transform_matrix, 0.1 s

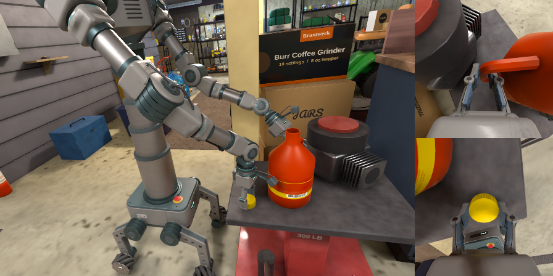R 436 -150 16, 0 1 -100, -34 -94 -1, 54. L 632 14 151, 67 -37 -64, -48 -88 0, 17. Base. Camera 483 -740 577, -25 86 -44, 97 22 -12
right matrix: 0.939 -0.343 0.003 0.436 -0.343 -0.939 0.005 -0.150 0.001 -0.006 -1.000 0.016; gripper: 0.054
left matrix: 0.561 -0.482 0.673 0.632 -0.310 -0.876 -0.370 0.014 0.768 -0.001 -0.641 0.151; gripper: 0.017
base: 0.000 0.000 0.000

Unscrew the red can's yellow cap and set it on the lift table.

right matrix: 0.939 -0.343 0.003 0.436 -0.343 -0.939 0.005 -0.149 0.001 -0.006 -1.000 0.016; gripper: 0.082
left matrix: 0.562 -0.482 0.672 0.632 -0.310 -0.876 -0.369 0.014 0.767 -0.001 -0.642 0.151; gripper: 0.048
